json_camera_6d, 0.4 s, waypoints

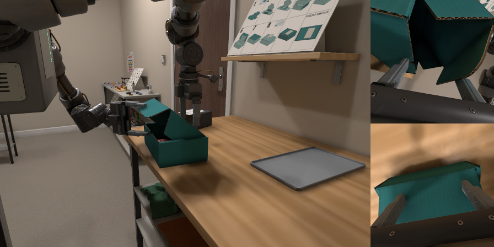R 13 -18 763, 1 96 26, 36 24 -90, 110. L -140 -13 750, 91 9 -41, -2 -96 -26, 89. Base. Camera 297, 0 -97 -26
{"right": {"position": [0.013, -0.018, 0.763], "rotation": [0.932, -0.101, 0.348, 0.362, 0.244, -0.900], "gripper": 0.110}, "left": {"position": [-0.140, -0.013, 0.750], "rotation": [0.416, -0.248, 0.875, -0.025, -0.965, -0.262], "gripper": 0.089}, "base": [0.000, 0.000, 0.000]}

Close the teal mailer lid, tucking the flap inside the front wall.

{"right": {"position": [0.013, -0.017, 0.763], "rotation": [0.931, -0.101, 0.352, 0.366, 0.240, -0.899], "gripper": 0.110}, "left": {"position": [-0.136, 0.000, 0.755], "rotation": [0.410, -0.190, 0.892, 0.057, -0.971, -0.233], "gripper": 0.069}, "base": [0.000, 0.000, -0.001]}
